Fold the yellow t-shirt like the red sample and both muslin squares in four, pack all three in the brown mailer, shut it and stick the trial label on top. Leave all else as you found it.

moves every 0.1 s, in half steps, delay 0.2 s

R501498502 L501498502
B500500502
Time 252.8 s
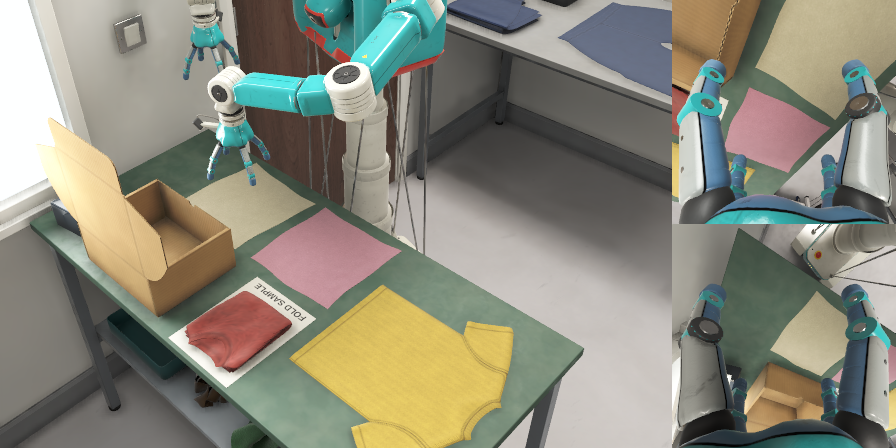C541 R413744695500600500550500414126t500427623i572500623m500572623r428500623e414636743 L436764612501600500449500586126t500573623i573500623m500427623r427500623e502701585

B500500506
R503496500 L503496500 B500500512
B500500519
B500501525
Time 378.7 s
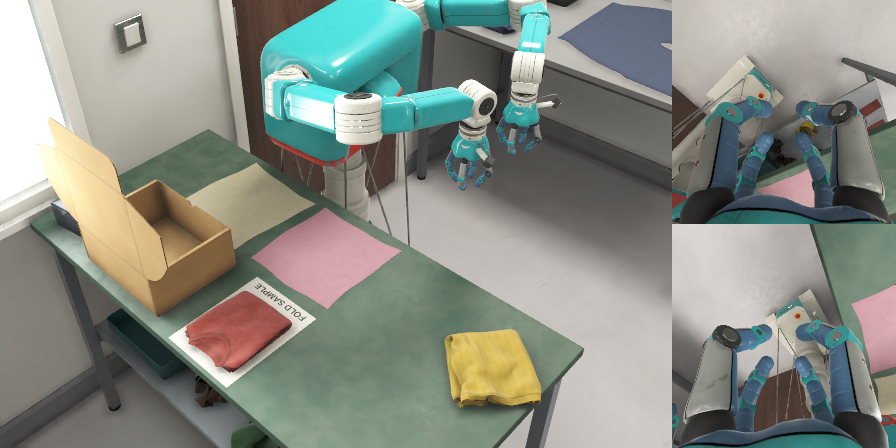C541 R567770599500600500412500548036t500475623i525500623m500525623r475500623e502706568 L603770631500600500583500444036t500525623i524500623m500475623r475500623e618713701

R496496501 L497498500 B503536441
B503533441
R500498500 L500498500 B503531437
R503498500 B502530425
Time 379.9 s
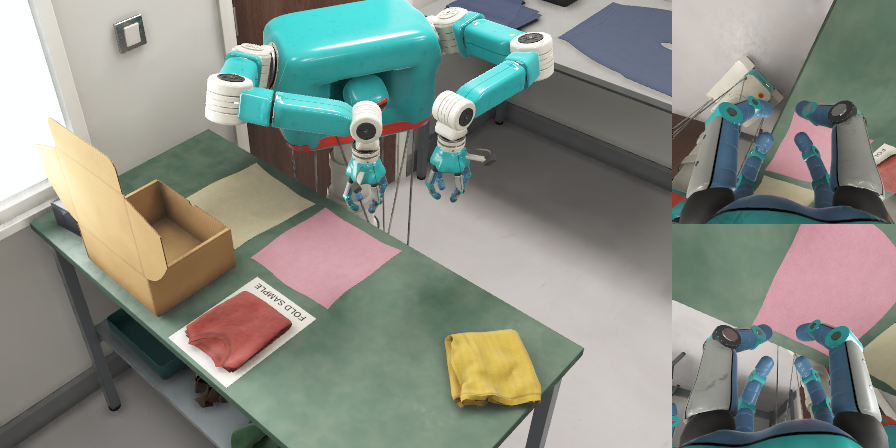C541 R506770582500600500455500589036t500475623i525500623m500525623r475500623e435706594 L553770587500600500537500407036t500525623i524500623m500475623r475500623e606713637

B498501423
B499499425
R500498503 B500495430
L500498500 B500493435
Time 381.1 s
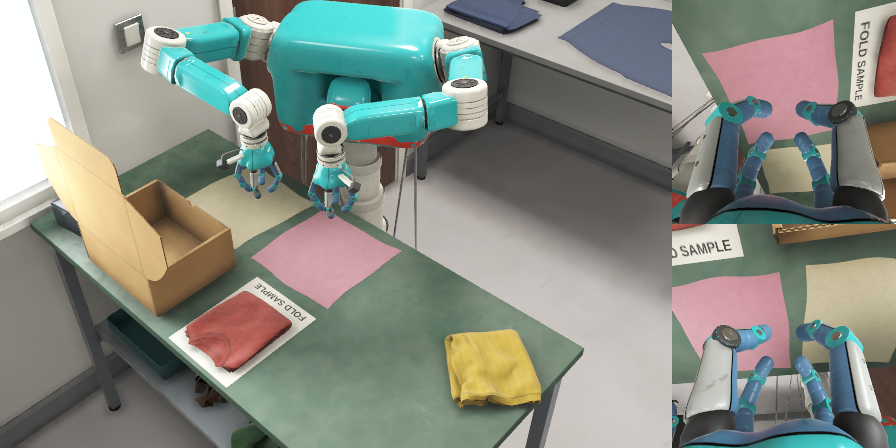C541 R448771599500600500511500599036t500475623i525500623m500525623r475500623e395706648 L490770577500600500479500402036t500525623i524500623m500475623r475500623e561713590

B498477486
hold
hold
L504496502
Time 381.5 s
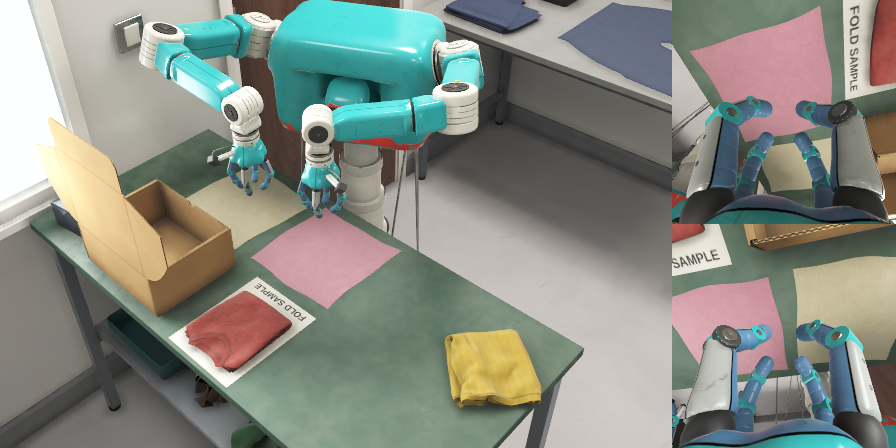C541 R443770601500600500516500599036t500475623i525500623m500525623r475500623e393706653 L485770578500600500474500403036t500525623i524500623m500475623r475500623e556713587

hold
R500498500
hold
hold
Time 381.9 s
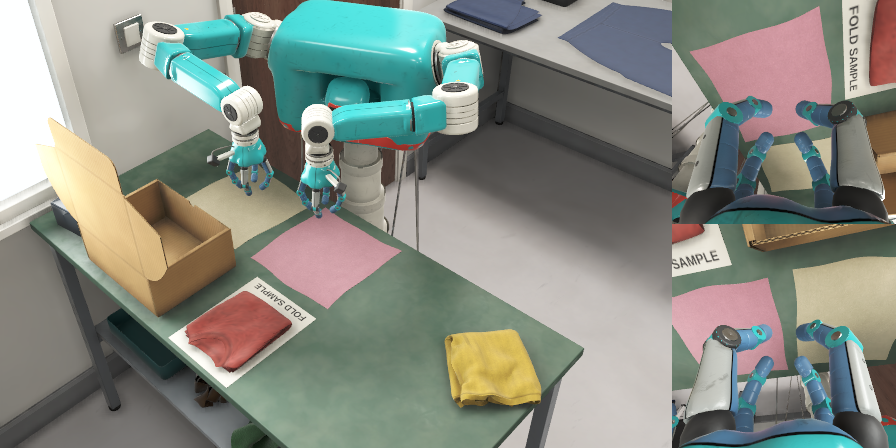C541 R443770601500600500516500599036t500475623i525500623m500525623r475500623e393706653 L485770578500600500474500403036t500525623i524500623m500475623r475500623e556713587

Li501500500 B500500500
Lt500505502i508500502m500495502r493500502
Lt500519505i523500505m500481504r477500505
Lt500536503i555500496m500465503r446500496
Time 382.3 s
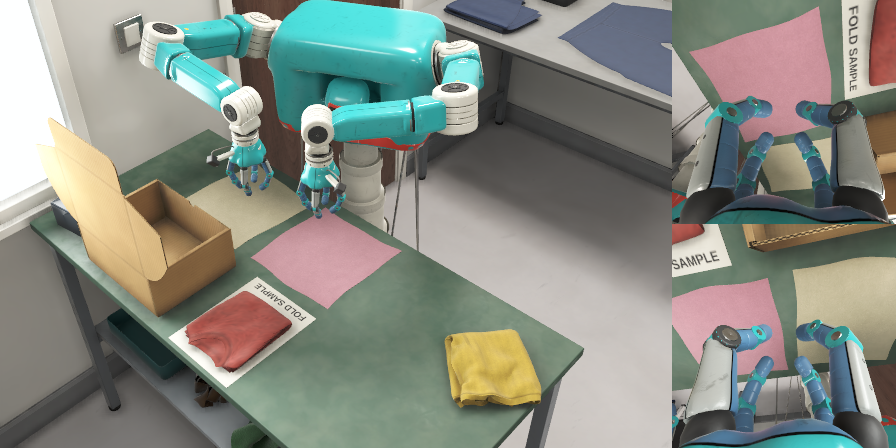C541 R443770601500600500516500599036t500475623i525500623m500525623r475500623e393706652 L485770577500600499474500403036t500525623i524500623m500475623r475500623e556713586

Lt500541499i560500487m500459499r440500487
Lt500530496i549500482m500467496r452500482
Lt500516496
Lm500492497r488500491
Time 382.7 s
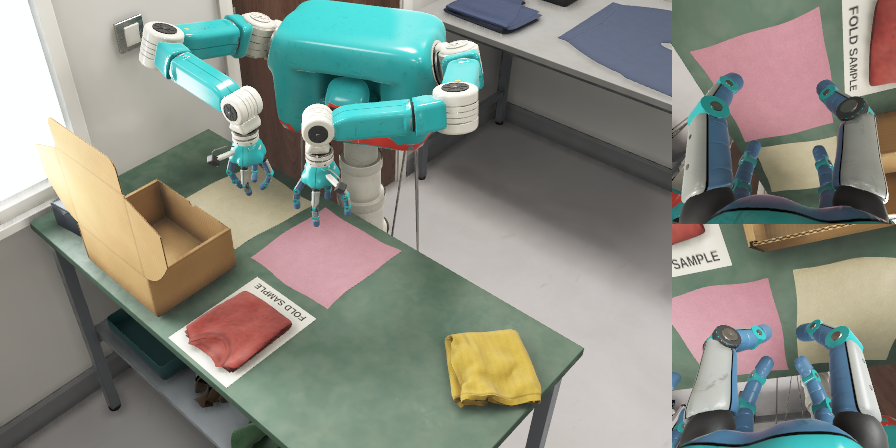C541 R444770601500600500516500599036t500475623i525500623m500525623r475500623e393706653 L485770578500600499474500403097t500556627i569500624m500446628r432500625e556713586

Li505500496
hold
Rt500495501i507500502m500504501r493500502 Lr498500499
Rt500481504i523500505m500518504r477500505
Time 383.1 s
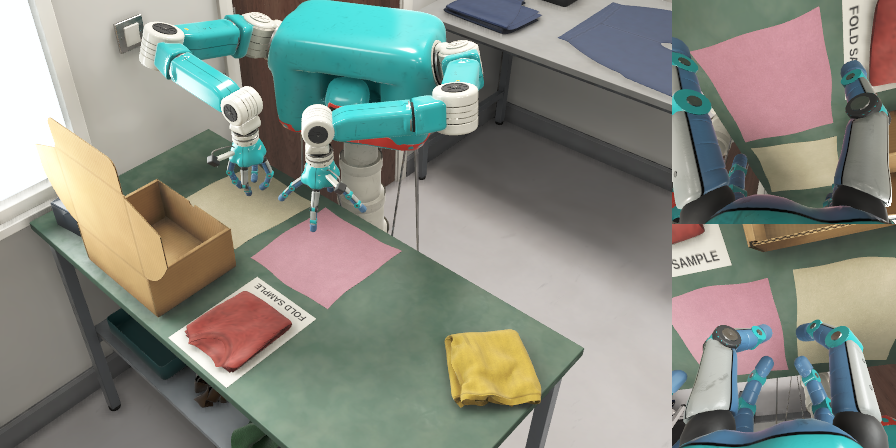C541 R444770601500600500516500599036t500475623i525500623m500525623r475500623e393706653 L485770578500600500474500403126t500572623i595500610m500428623r406500610e556713587

Rt500464503i555500496m500535503r445500496
Rt500459499i560500487m500542499r440500487
Rt500470496i548500482m500533496r452500482
Rt500484496
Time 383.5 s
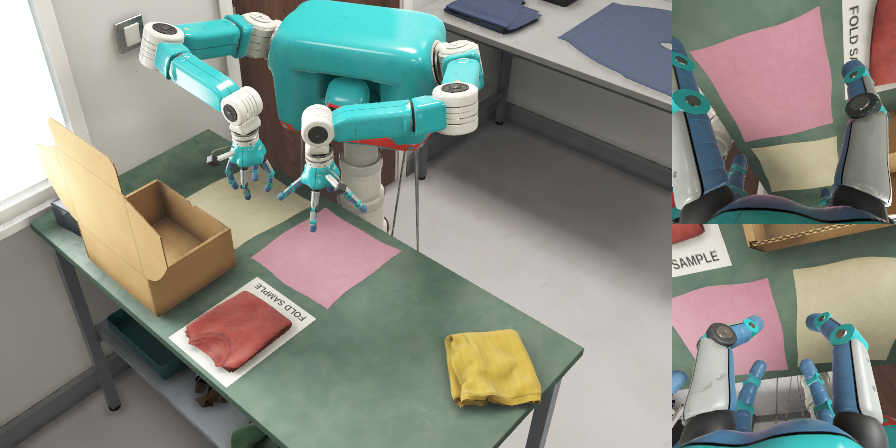C541 R443770601500600500516500599068t500458627i546500628m500540627r454500628e393706653 L485770578500600500474500403126t500573623i596500609m500427623r403500608e556713587

Ri512500491r488500491
Ri506500495r494500495
Rt500502500m500499500 Lt500497500m500503500
R503500505500502500500t500512500m500490500 L504500499500502500500t500489500m500511500
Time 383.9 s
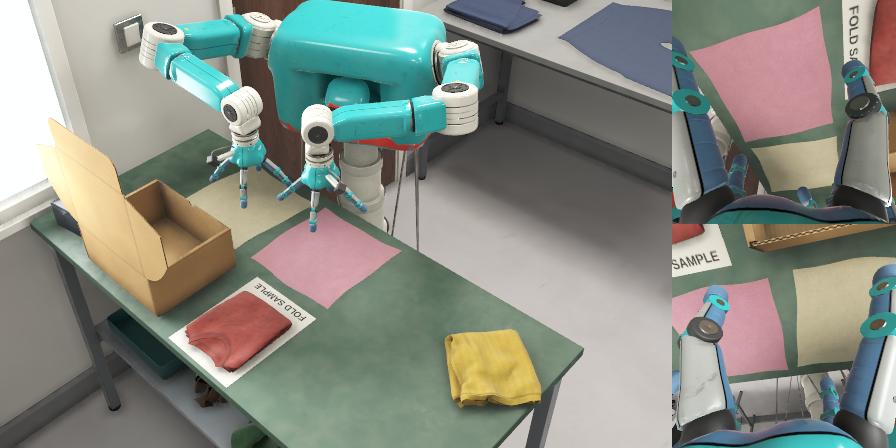C541 R443770601500600500516500599126t500428624i593500611m500572624r407500611e393706653 L485770578500600500474500403126t500573623i596500609m500427623r404500609e556713587

R507504507500504500500m500489500 L510504498500504500500t500488500m500512500
R510506510500506500500t500510499m500490499 L515506497500506500500t500489500m500512500
R511506512500508500500t500507499m500491499 L517508496500506500500t500493500m500511500
R512508514500508500500t500506500m500490500 L517508496500506500500t500494500m500512500
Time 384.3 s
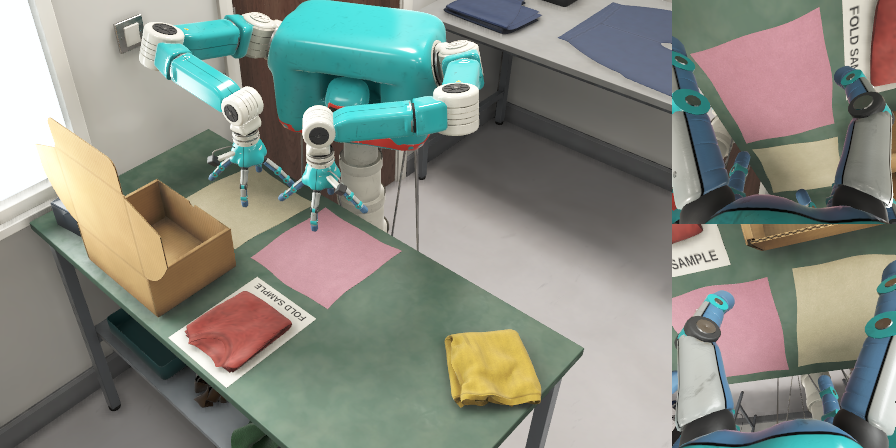C541 R444771602500600500518500598114t500437624i596500609m500564624r404500609e393706653 L486771577500600500473500404113t500563624i596500609m500436623r404500609e557714586

R515512514500510500500t500505500m500489500 L518510495500508500500t500495500m500512500
R515512514500510500500t500505500m500488500 L520514493500510500500t500495500m500512500
R515512514500512500500t500506500m500489500 L521516492500510500500t500494500m500512500
R516514513498512501500t500507500m500488500 L521514492500510500500t500492500m500512500
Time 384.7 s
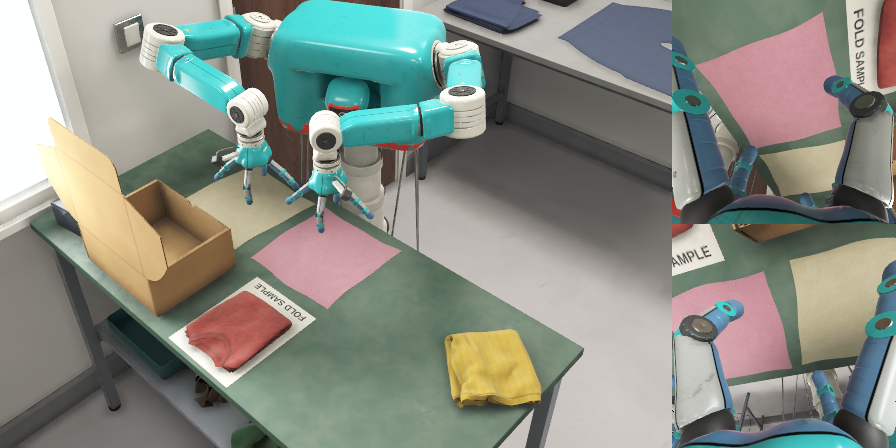C541 R447774604500600501524499597095t500445623i596500609m500553623r404500609e394707652 L489773576500600500468500405092t500555624i596500609m500450623r404500609e561715585

R518516515498512501500t500508500m500488500 L523516494500510500500t500492500m500512500
R519518516500514500500t500508500m500488500 L523518494500510500500t500492500m500512500
R518520515500514500500t500507500m500488500 L523518494500512500500t500492500m500512500
R516520513500514500500t500511500m500488500 L521520495500514500500t500489500m500506500
